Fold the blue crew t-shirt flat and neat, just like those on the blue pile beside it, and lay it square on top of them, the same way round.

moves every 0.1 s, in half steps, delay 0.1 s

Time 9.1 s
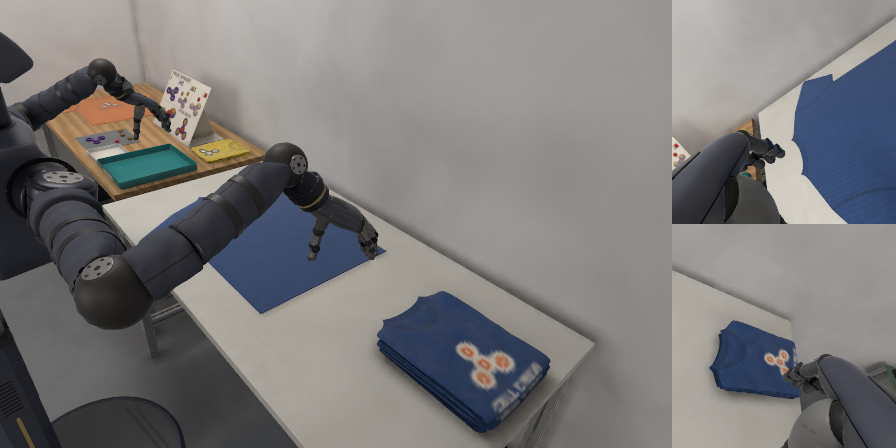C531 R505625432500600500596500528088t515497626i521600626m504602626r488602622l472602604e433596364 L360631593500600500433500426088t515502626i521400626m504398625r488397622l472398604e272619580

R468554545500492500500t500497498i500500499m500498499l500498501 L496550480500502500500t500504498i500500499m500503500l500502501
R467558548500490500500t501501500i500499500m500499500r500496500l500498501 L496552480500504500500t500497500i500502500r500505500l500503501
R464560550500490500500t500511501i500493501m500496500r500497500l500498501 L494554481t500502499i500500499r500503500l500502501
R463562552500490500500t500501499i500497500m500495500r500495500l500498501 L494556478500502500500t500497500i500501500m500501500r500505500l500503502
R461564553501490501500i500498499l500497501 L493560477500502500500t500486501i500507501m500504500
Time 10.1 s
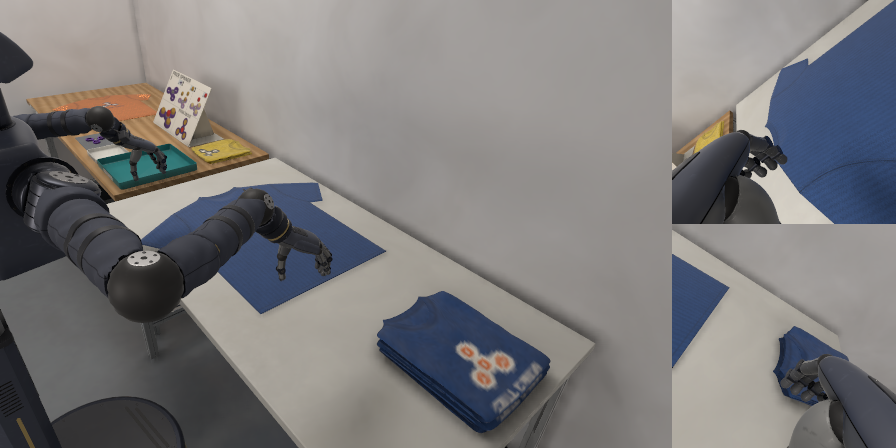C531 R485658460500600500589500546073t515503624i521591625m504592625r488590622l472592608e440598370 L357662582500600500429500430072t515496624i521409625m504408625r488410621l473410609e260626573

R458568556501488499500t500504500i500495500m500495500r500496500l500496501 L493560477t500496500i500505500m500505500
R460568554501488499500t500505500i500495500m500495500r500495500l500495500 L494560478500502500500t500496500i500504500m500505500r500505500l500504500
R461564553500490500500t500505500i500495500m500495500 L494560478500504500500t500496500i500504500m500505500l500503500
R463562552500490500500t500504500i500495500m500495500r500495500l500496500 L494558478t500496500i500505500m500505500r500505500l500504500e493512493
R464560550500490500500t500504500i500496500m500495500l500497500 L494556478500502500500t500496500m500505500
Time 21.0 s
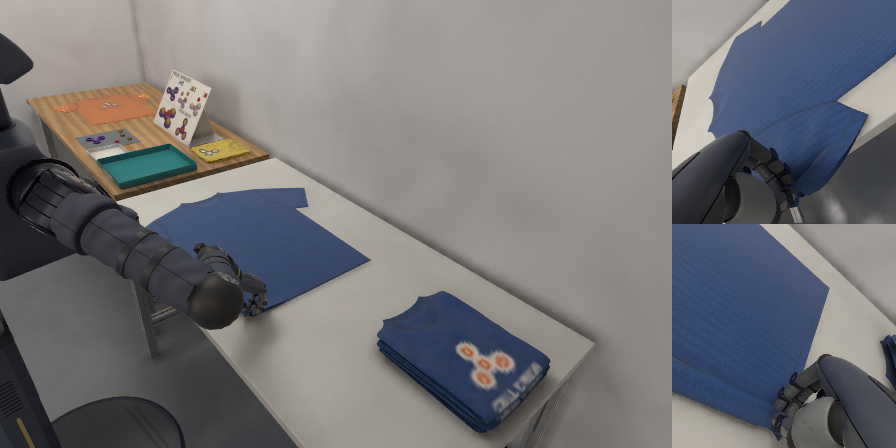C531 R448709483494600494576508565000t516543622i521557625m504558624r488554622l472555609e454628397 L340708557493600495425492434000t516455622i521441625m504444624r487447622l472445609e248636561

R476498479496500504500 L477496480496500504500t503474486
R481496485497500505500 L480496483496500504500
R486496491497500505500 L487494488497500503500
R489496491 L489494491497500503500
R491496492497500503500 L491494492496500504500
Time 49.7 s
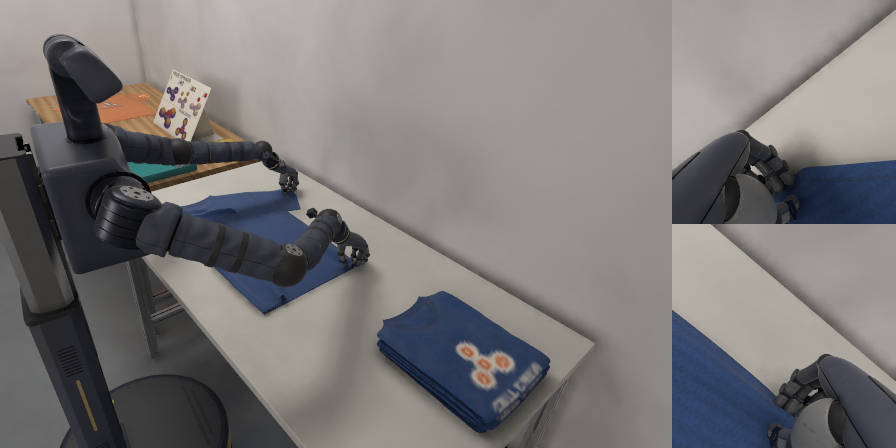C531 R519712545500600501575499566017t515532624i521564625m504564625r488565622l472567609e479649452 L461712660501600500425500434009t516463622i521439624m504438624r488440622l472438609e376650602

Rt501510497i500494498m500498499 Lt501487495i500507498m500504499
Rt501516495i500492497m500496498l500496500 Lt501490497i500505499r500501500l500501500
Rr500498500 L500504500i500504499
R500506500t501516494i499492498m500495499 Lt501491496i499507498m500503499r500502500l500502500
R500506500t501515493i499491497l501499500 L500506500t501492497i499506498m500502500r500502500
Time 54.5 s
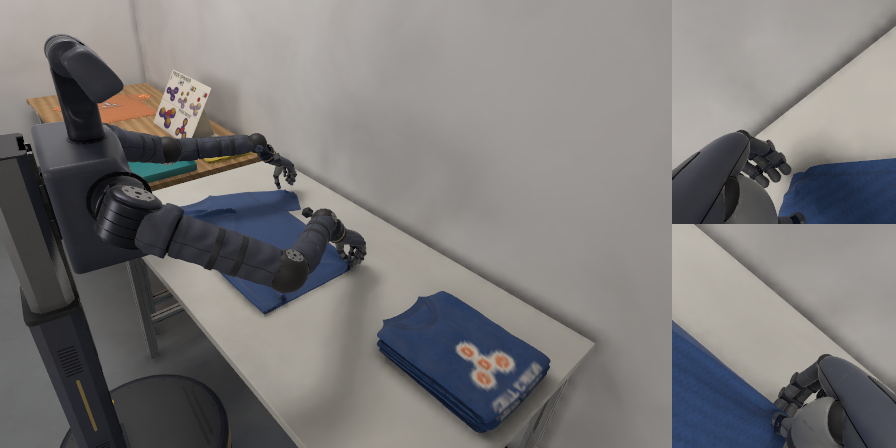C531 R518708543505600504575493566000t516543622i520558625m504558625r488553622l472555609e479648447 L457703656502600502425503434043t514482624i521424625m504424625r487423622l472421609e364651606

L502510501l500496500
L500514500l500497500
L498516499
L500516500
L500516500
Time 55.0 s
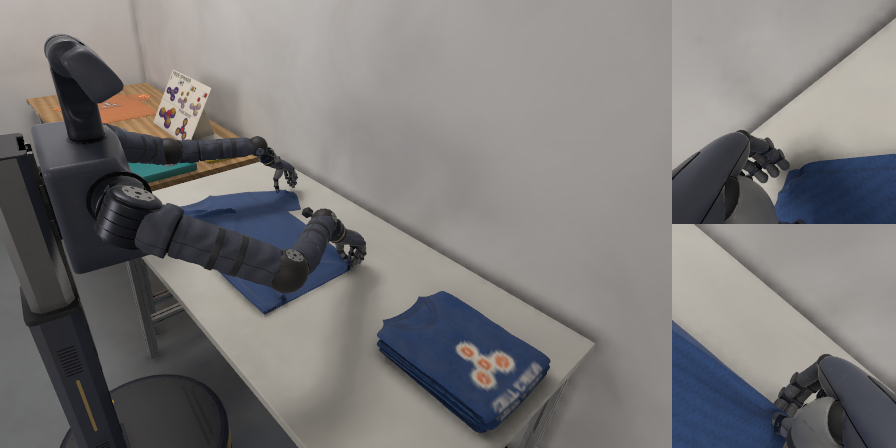C531 R518708543505600504575493566000t516543622i520558625m504558625r488553622l472555609e479648447 L458706656502600502425503434054t514488624i521418625m504418625r487418622l472416609e366652606

L500516500
L500516500
L500516500
L500512500
hold
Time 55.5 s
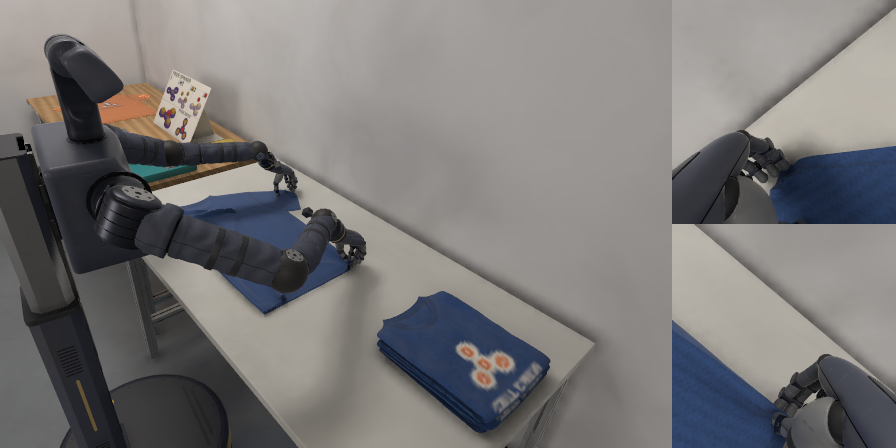C531 R518708543505600504575493566000t516543622i520558625m504558625r488553622l472555609e479648447 L458711657502600502425503434054t514488624i521418625m504418625r487418622l472416609e367653604

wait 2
L498500499
L500502500
L500504500
hold
L500504500
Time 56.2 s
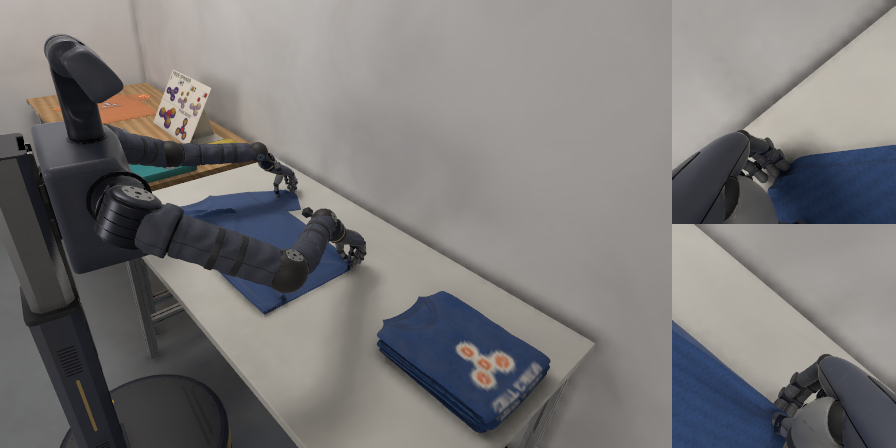C531 R518708543505600504575493566000t516543622i520558625m504558625r488553622l472555609e479648447 L458712657502600502425503434054t514488624i521418625m504418625r487418622l472416609e367654604

hold
L500504500
Lt501500500
L498504499
L498506499t501501500
Lt501496500i500502500m500501500r500506500l500506500
L500508500t501490500i500505500m500502500
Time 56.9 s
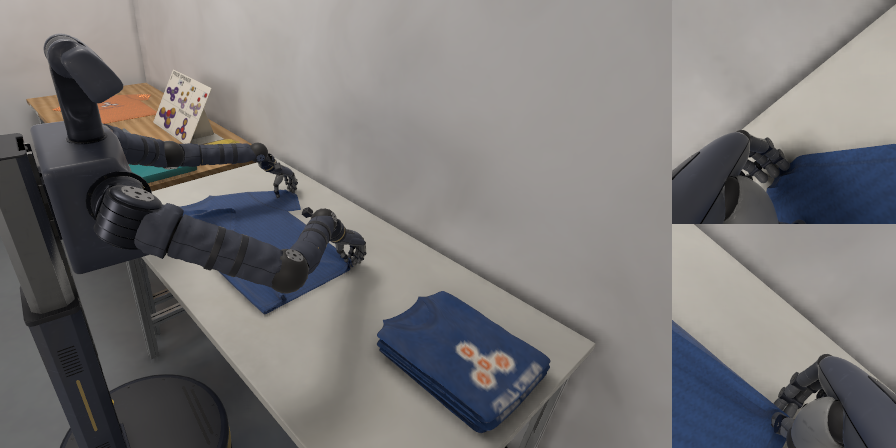C531 R518708543505600504575493566000t516543622i520558625m504558625r488553622l472555609e479648447 L458712657502600502425503434055t514488624i521418625m504418625r487418622l472416609e367654604

Lt502485499i500508500m500504500
Lt502485498i500507499m500504499r500502500l500502500
Lt502485498i500508499m500506499r500504500l500504500
L499506502t500493499m500505499r500505500l500505500
Lt500498500i500503500
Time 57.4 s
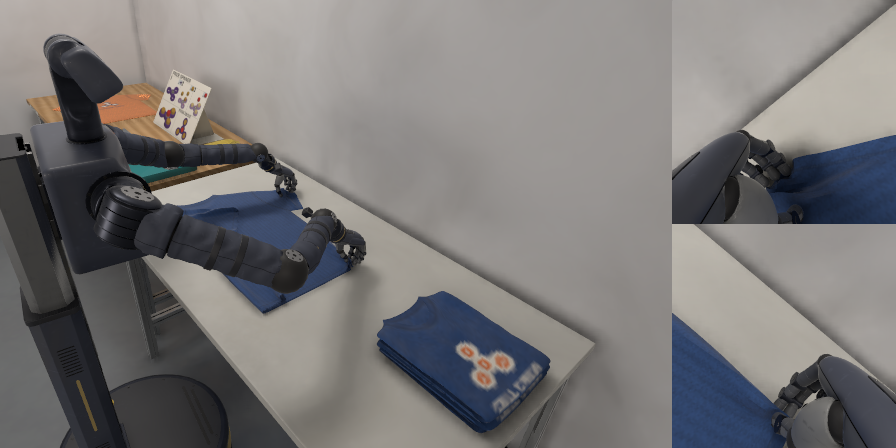C531 R518708543505600504575493566000t516543622i520558625m504558625r488553622l472555609e479649447 L458712656502600502425503434032t516473623i521427625m504423625r487425622l472423609e368654604

L497506501t499505501i500498500m500500501r500499500l500499500
Lt499510502i500495501m500498501r500496500l500496500
Lt499512502i500495501r500496500l500495500
Lt499512502i500496501l500497500
L497510501t500511501i500497500r500499500
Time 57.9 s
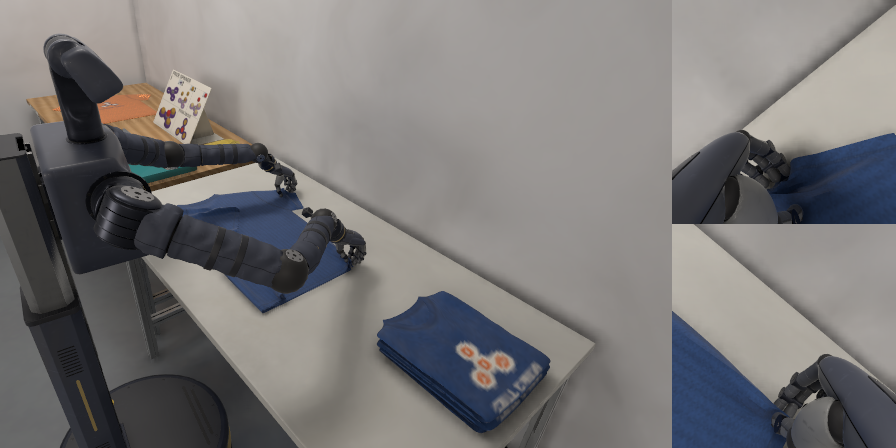C531 R518708543505600504575493566000t516543622i520558625m504558625r488553622l472555609e479648447 L458712656502600502425503434035t515475624i521426625m504425625r487425622l472423609e368654604

L497510501t500509500i500498500
Lt500509500i500499500
Lt501498500i500502500r500505500l500506500
Lt501487499i500506500m500502500
Lt502478496i500510498m500505499
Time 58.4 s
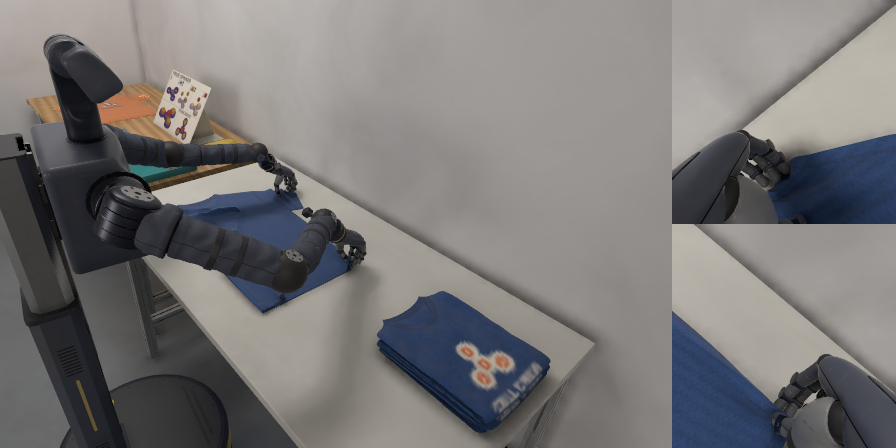C531 R518708543505600504575493566000t516543622i520558625m504558625r488553622l472555609e479648447 L458712657502600502425503434044t514483624i521423625m504424625r487425622l472423609e368654604

Lt502474494i500512498m500506499
Li500510498m500507499r500503500l500503500
Lt500495500i500505500r500505500l500504500
Lt500503502i500501500r500506500l500505500
Lt499506503i500499501m500501501r500505500l500505500
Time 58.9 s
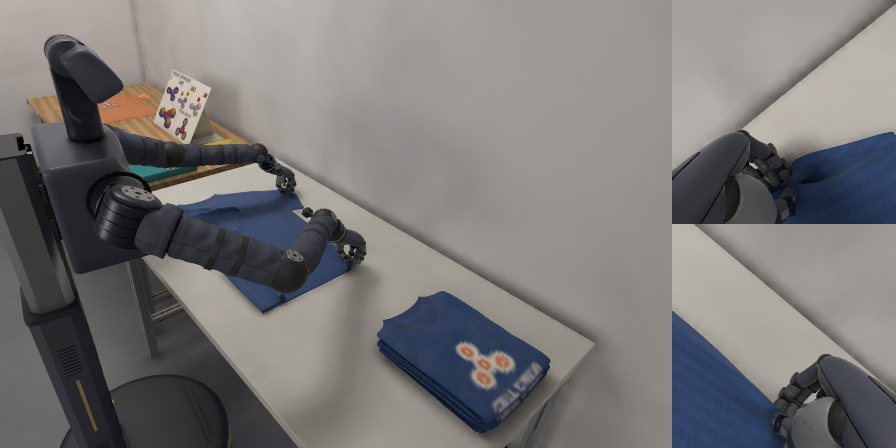C531 R518708543505600504575493566000t516543622i520558625m504558625r488553622l472555609e479649447 L458713657502600502425503434008t516458619i521437623m504432624r487431622l472430609e368654604

L497508501t499506502l500503500
Lt499508502i500498501m500500501r500499500l500499500
L498510499t499512503i500497502m500500501
Lt499512503r500498500
Lt500503501r500504500l500504500
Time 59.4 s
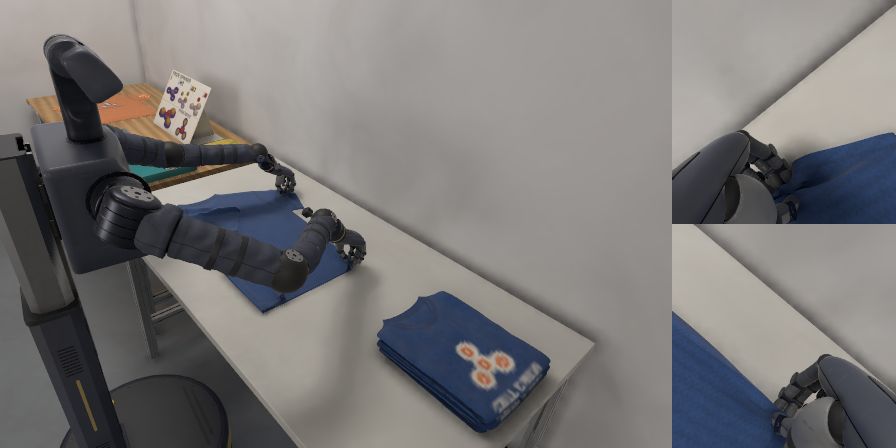C531 R518708543505600504575493566000t516543622i520558625m504558625r488553622l472555609e479648447 L458712657502600502425503434016t515466622i521436624m504433625r487434622l472432609e367654604

L497512501t501491498i500504499m500503499
Lt502483495i500508497m500505498r500504500
L497510501t502485496
Lt502484494i499509498m500505499r500501500l501501500
Li499507498r500502500l500502500
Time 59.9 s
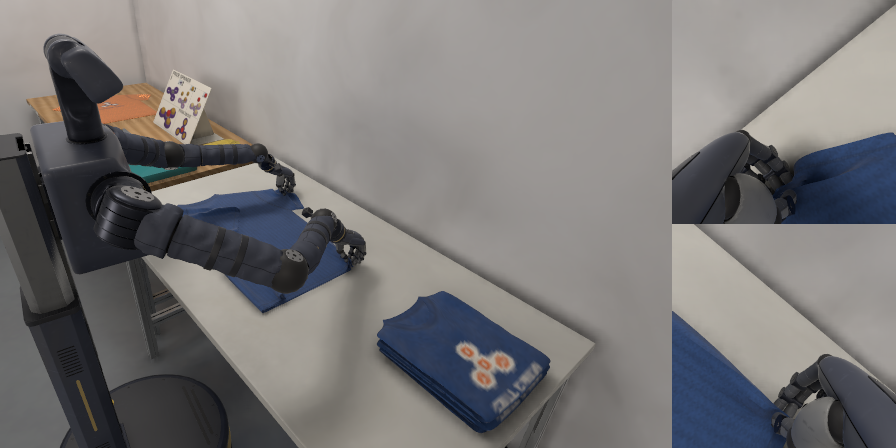C531 R518708543505600504575493566000t516543622i520558625m504558625r488553622l472555609e479649447 L458713657502600502425503434003t516457621i521440623m504438624r487438622l472436609e368654604

L497508501t502483492i499511497m500505499
L497510501m501505498r500503500l500503500
Lt503481491i500513496m501506498
Lt503480490i500514495r500502500l500502500
Lt503479490i499515495m500507498r500502500l500502500
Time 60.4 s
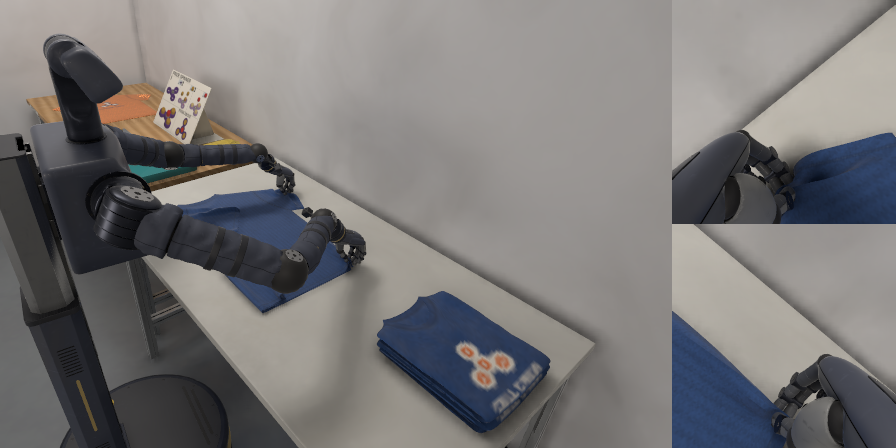C531 R518708543505600504575493566000t516543622i520558625m504558625r488553622l472555609e479648447 L458712656502600502425503434000t516455621i521441624m505440624r487442622l472440609e367654604

Lt503479489i499515494r500502500
Li499516494l500502500
Lt503478489m500507497r500502500
hold
hold
Lt503478488i499517493m501508497l500501500
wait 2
Lt503477488
R499498502501500498500 L494500501
R499494502502500497500 L491478499501500498500
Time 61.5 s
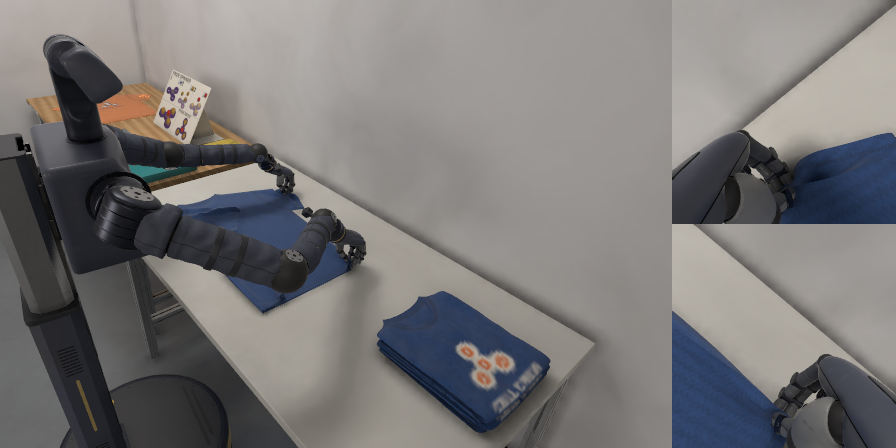C531 R518708543505600504575493566000t516543622i520558625m504558625r488553622l472555609e479648447 L458712656503600502425504434000t516455621i520440625m504441625r487445622l472443609e367654604

R497490501505500496500 L488458497502500497500r500501500
R495486497505500496500 L487448491503500495500
R493486493503500495500 L484448487504500493500i500518493
R493488493503500495500 L484452484506500494500
R493488493505500496500 L482456483505500496500
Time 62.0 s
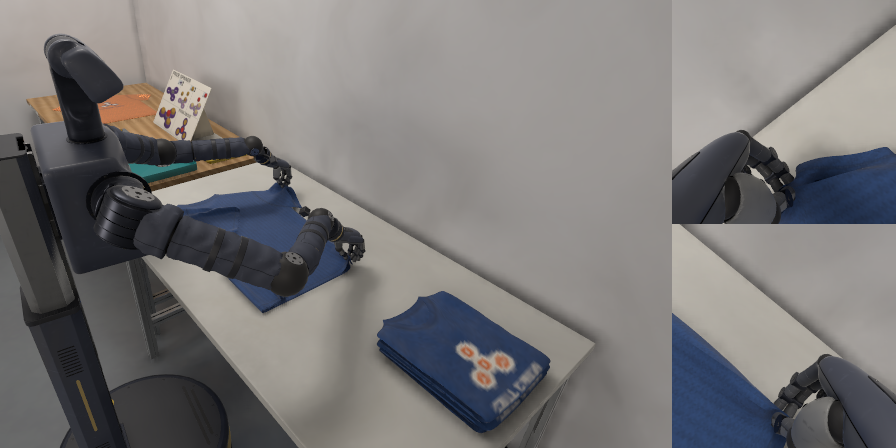C531 R517705543509599508575488565000t516543622i520559625m504558625r488553622l472555609e479649444 L455702655506600505425508435000t516454621i521440625m504442624r487446622l472443609e359653607

R493488493505500496500 L481456485503500495500m500508497
R491490492503500495500 L478456483504500493500
R490490493503500495500 L476458479504500493500
R489490491505500496500 L475460476503500495500l500501500
R489490491505500496500 L475462476503500495500i498519493
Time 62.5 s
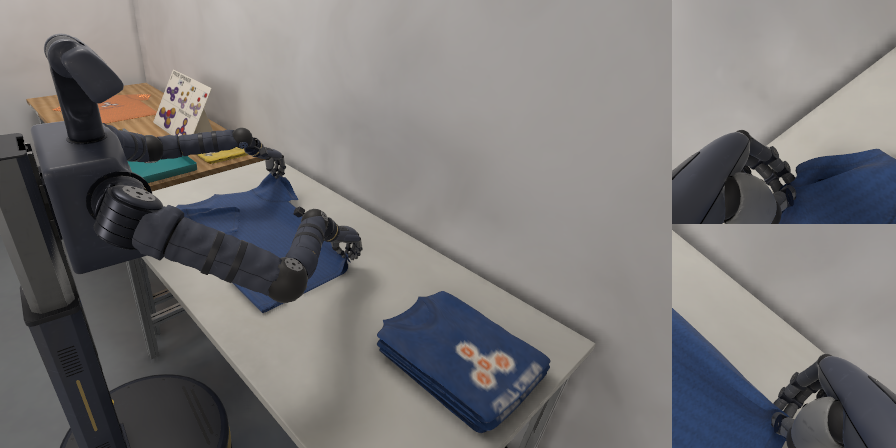C531 R515702541514598512574482565000t516543622i520559625m504558625r488553622l472555609e479649439 L449690650511599510426515435000t517454621i522440625m504443624r487446622l472443609e347651610

R489490491503500495500 L471466476505500496500
R488492489503500495500 L469468474506500494500t502477488e455484506
R488492489503500495500 L470470473504500493500m501507497r500501500e455482506
R488492489505500496500 L468474472503500495500
R488494489505500496500t503525487 L467478471503500495500t503476487i499520492l501501500
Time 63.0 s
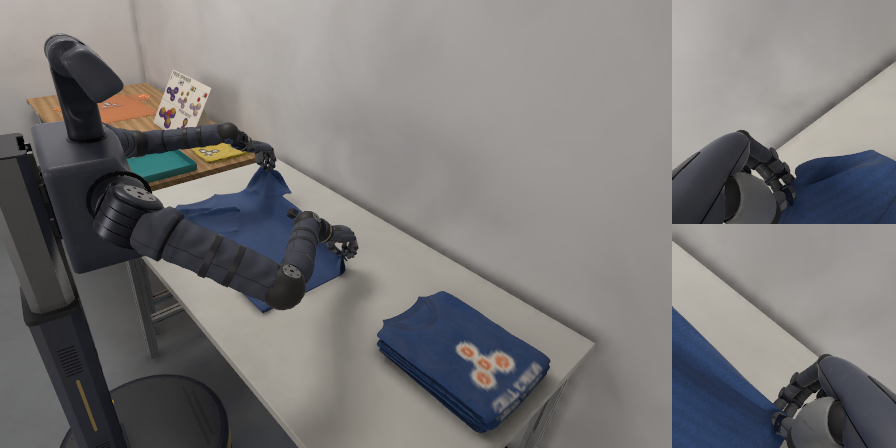C531 R512700538518597515573476564000t516543622i520559625m504558625r488553622l472555609e479650435 L442681643517597515427523436000t516454621i521440626m504443625r487446622l472444609e336648611

R486496488503500495500 L467478471503500495500m500508496
R486496488503500495500m500492496 L467484471503502495500
R486496488506500494500 L465486469504502493500
R486500488506500494500 L466496472506500494500
R486502488504500493500 L468512476505498496500
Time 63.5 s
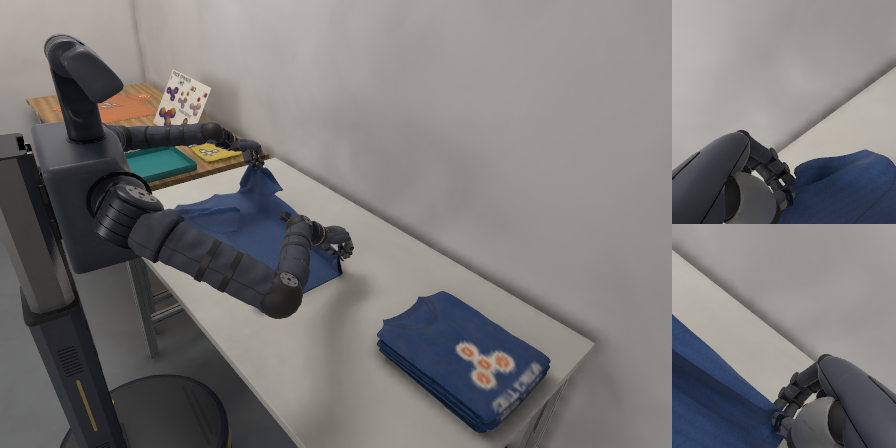C531 R509698536522595520572470563000t516544622i520559625m504558625r488553622l472555609e477652429 L433675636522596519428529437000t516454621i520440626m504443624r487447622l473445609e323644611

R487504487504500493500e494504484 L471524478504500493500
R487506487504500493500e495504482 L471526478504500493500
R484506487506500494500 L471526476506500494500
R484508487506500494500 L472526477506500494500
R486506488506500494500 L472526477504500493500
